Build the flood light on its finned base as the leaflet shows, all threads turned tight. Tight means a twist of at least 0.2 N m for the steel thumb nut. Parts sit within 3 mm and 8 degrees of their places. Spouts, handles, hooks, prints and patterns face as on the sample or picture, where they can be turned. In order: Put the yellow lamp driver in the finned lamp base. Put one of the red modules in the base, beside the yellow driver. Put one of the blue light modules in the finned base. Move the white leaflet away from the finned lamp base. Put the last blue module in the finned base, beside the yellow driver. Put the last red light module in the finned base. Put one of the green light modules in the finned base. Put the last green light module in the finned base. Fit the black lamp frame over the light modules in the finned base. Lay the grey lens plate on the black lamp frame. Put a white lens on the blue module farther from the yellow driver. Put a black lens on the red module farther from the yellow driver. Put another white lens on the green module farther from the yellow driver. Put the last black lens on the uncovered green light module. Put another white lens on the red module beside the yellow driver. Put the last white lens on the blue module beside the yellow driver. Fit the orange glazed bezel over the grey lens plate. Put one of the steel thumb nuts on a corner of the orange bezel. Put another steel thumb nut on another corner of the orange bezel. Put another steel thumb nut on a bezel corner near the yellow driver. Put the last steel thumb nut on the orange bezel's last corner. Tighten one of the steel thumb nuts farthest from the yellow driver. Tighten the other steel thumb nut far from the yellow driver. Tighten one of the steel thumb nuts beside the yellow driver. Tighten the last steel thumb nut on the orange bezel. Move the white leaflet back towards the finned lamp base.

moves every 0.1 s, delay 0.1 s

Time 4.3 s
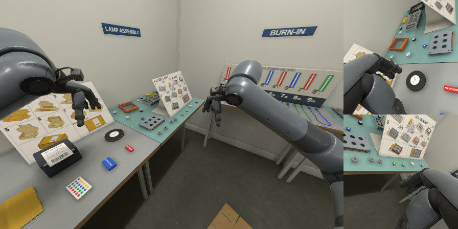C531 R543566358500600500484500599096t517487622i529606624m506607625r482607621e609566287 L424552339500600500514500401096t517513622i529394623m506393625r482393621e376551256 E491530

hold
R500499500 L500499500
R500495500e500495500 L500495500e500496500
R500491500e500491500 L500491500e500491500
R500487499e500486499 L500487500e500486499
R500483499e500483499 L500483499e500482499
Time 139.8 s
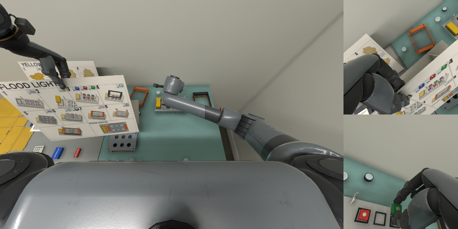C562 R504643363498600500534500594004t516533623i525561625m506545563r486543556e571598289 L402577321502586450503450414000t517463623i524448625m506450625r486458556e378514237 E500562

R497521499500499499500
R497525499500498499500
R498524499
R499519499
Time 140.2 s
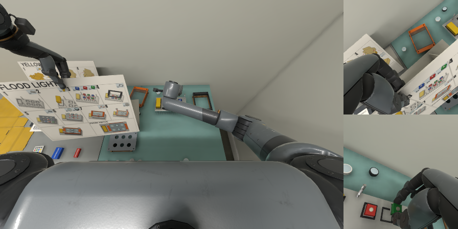C562 R503652363500600500532500595004t516533623i525561625m506545563r486543556e570599288 L402577321502586450503450414000t517463623i524448625m506450625r486458556e378514237 E500562

R500513499e499500500
R501507499
R501502500
hold
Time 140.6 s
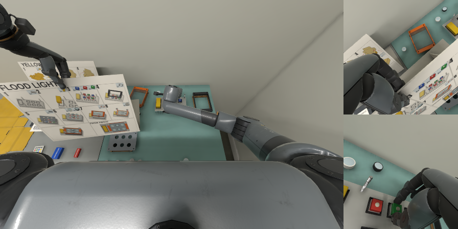C562 R502657363500600500532500595004t516533623i525561625m506545563r486543556e569600287 L402577321502586450503450414000t517463623i524448625m506450625r486458556e378514237 E500562

hold
hold
R501500500499499501500
R501501501
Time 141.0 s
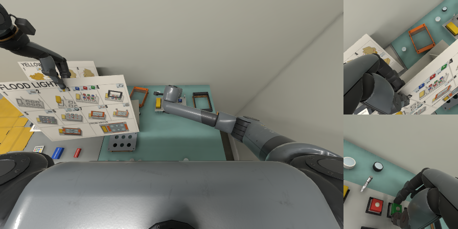C562 R502657363500600500532500595004t516533623i525561625m506545563r486543556e569600287 L402577321502586450503450414000t517463623i524448625m506450625r486458556e378514237 E500562

R500503500
R500503500
R500503500
R500502500
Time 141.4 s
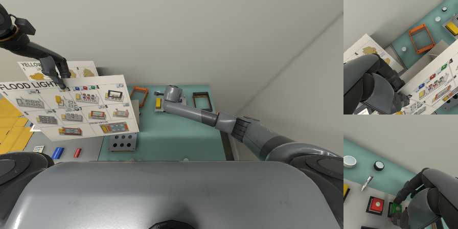C562 R503658363499600499531501595004t516533623i525561625m506545563r486543556e569600287 L402577321502586450503450414000t517463623i524448625m506450625r486458556e378514237 E500562

R500501499
hold
hold
hold
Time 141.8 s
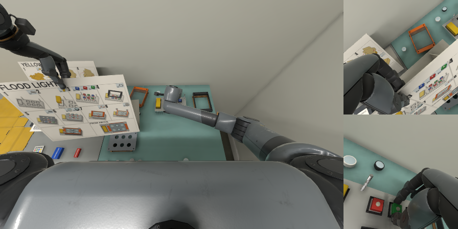C562 R502659363499600499531501595004t516532623i525561625m506545563r486543556e569600287 L402577321502586450503450414000t517463623i524448625m506450625r486458556e378514237 E500562

Rt503510498i499490497
R500500500t501504499i500496499
Rt500499500i500501500
Rt500499500i500501500
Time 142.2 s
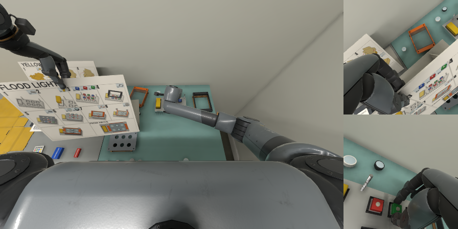C562 R502659363499600499531501595005t516532623i525562626m506545563r486543556e569600287 L402577321502586450503450414000t517463623i524448625m506450625r486458556e378514237 E500562

Rt500498500i500502500
Rt500498500i500502500
Rt500497500i500504500
hold
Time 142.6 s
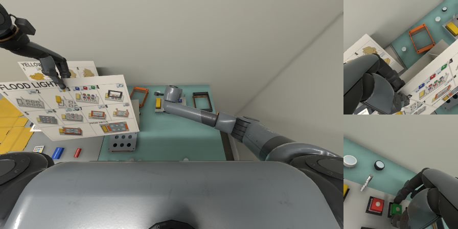C562 R502659363499600499531501595009t516529623i525564626m506545563r486543556e569600287 L402577321502586450503450414000t517463623i524448625m506450625r486458556e378514237 E500562

R501498500t501500500i500501500m500499503r500499503
R501492500t501495500i501505500m500499507r500499505
R501483499500501500500t501495500m500498507r500499505
R509470500500511499500t500495500i500504499m500500507r500499505
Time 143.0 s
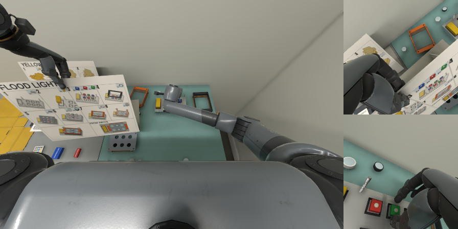C562 R503656363499600499531501595013t516526624i525568626m506544568r487542560e569600287 L402577321502586450503450414000t517463623i524448625m506450625r486458556e378514237 E500562

R521460501500523499500t500497500m500500505r500499505
R537470501501529499500r500499504e502499501
R551489502501532498500r500499503e507501497
R558504503500532498500r500499502e507504493 Lt504476489i499514493m500511494
